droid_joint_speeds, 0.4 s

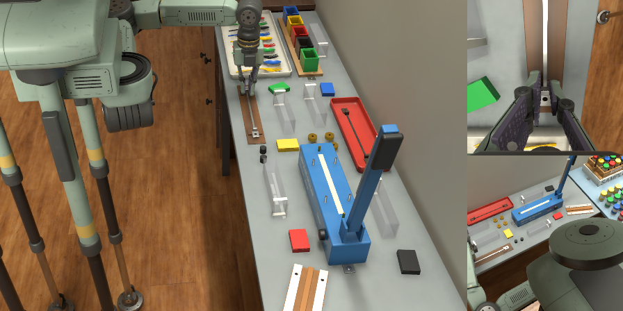R joints -100 96 83 113 82 94 -102, 553 309 30, 0 0 -100, -100 2 0, 11. Torso joints 585. Base. Camera 354 -1019 921, 9 75 -66, 99 -11 1

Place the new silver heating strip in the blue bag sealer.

[0.00, 0.06, -0.08, -0.04, -0.09, 0.05, 0.01, 1.00, 0.000, 0.000, 0.000, 0.000]
